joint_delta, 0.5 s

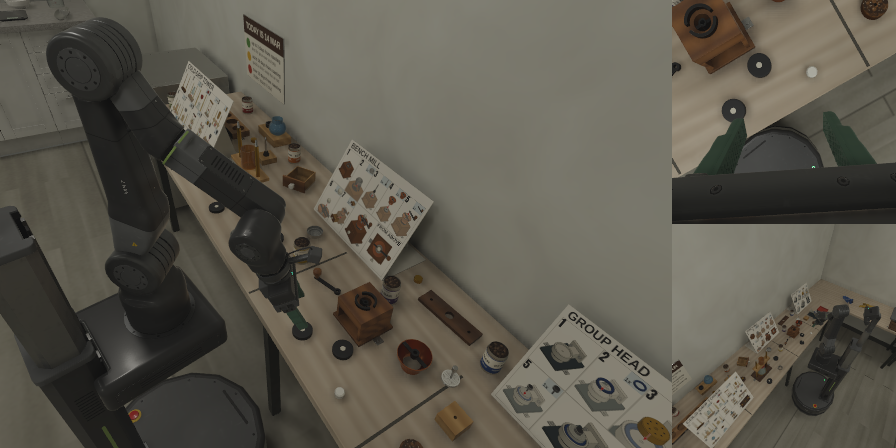R joints 49 10 117 11 32 -23, 260 -299 267, 31 -21 -93, -56 -83 0, 73. Torso joints 530. Base. Camera -105 -741 982, 55 54 -64, 74 -67 7

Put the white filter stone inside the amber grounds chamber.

R499499501499499502500 B491467500
